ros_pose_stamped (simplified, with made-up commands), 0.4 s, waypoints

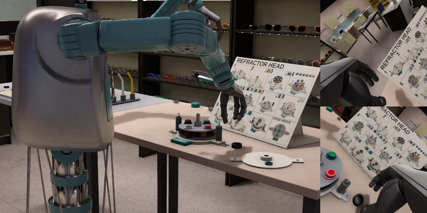R 541 -46 966, 0 4 -100, 81 58 2, 43, tips 15 18 125, 24 76 126, 7 76 125. L 550 347 1195, 0 0 -100, -98 -18 0, 36, tips 15 -21 125, 24 -72 125, 6 -73 125. Base. Camera 123 -1590 1340, 11 97 -21, 99 -12 0
right_pose: {position: {x: 0.5408, y: -0.0455, z: 0.9663}, orientation: {x: -0.457, y: -0.889, z: -0.016, w: 0.010}}
right_gripper: {position: 0.0433}
right_thumb: {thumb_x: 0.0148, thumb_y: 0.0179, thumb_z: 0.1246}
right_index: {index_x: 0.0236, index_y: 0.0759, index_z: 0.1259}
right_middle: {middle_x: 0.0066, middle_y: 0.0764, middle_z: 0.1252}
left_pose: {position: {x: 0.5500, y: 0.3467, z: 1.1952}, orientation: {x: 0.767, y: -0.642, z: -0.001, w: 0.001}}
left_gripper: {position: 0.0363}
left_thumb: {thumb_x: 0.0152, thumb_y: -0.0212, thumb_z: 0.1245}
left_index: {index_x: 0.0242, index_y: -0.0725, index_z: 0.1251}
left_middle: {middle_x: 0.0061, middle_y: -0.0725, middle_z: 0.1253}
base: {forward: 0.0000, left: 0.0000, turn_left: 0.000}

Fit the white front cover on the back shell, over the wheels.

right_pose: {position: {x: 0.6161, y: -0.1888, z: 0.9210}, orientation: {x: -0.340, y: -0.940, z: 0.000, w: 0.004}}
right_gripper: {position: 0.0444}
right_thumb: {thumb_x: 0.0149, thumb_y: 0.0170, thumb_z: 0.1246}
right_index: {index_x: 0.0236, index_y: 0.0764, index_z: 0.1258}
right_middle: {middle_x: 0.0065, middle_y: 0.0769, middle_z: 0.1251}
left_pose: {position: {x: 0.5500, y: 0.3466, z: 1.1954}, orientation: {x: 0.767, y: -0.641, z: -0.001, w: 0.001}}
left_gripper: {position: 0.0365}
left_thumb: {thumb_x: 0.0149, thumb_y: -0.0210, thumb_z: 0.1245}
left_middle: {middle_x: 0.0060, middle_y: -0.0717, middle_z: 0.1253}
